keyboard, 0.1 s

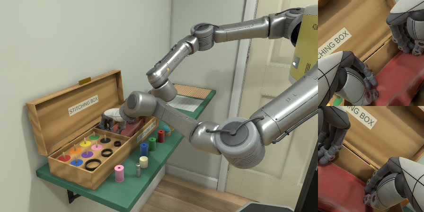R -127 471 941, -30 94 13, -87 -33 36, 5, tips 17 40 135, 25 61 136, 6 61 136, -11 62 132. L -171 469 815, -20 97 13, 80 24 -55, 8, tips 17 -39 133, 24 -63 135, 6 -64 135, -11 -63 132. Base. Camera 498, 1 39 92, 100 -3 0

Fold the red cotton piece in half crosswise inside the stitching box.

R> z2 L> thumb -1 -1 -2 index 0 -1 -1
